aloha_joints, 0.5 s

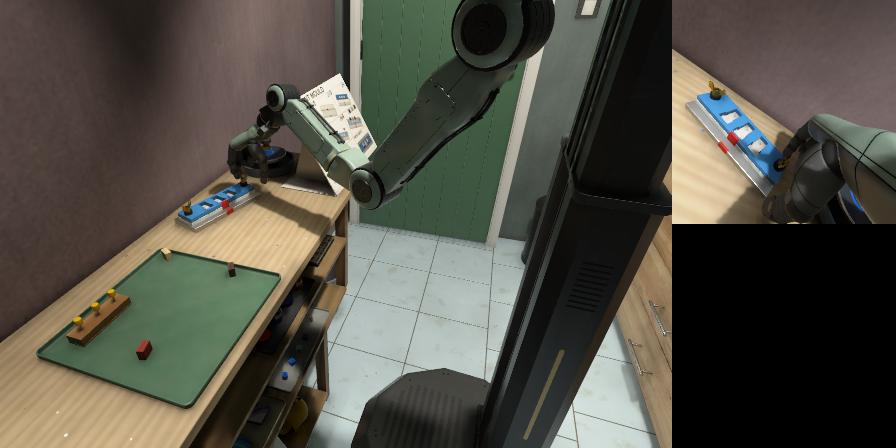R joints 23 28 92 13 -86 -19, 701 -190 76, 0 0 -100, 100 -1 0, 46, tips 20 11 149, 21 100 150, 8 52 90, -13 48 80. Torso joints 612. Base. Camera 66 713 585, 32 -78 -54, -93 -37 -2
[0.398, 0.493, 1.605, 0.232, -1.495, -0.331, 0.40, 0.020, 0.011, 0.149, 0.021, 0.100, 0.150, 0.008, 0.052, 0.090, -0.013, 0.048, 0.080, 0.612, 0.000, 0.000, 0.000]

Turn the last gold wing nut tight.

[0.443, 0.440, 1.694, 0.254, -1.534, -0.358, 0.42, 0.020, 0.011, 0.148, 0.020, 0.104, 0.149, 0.008, 0.053, 0.089, -0.013, 0.048, 0.080, 0.612, 0.000, 0.000, 0.000]
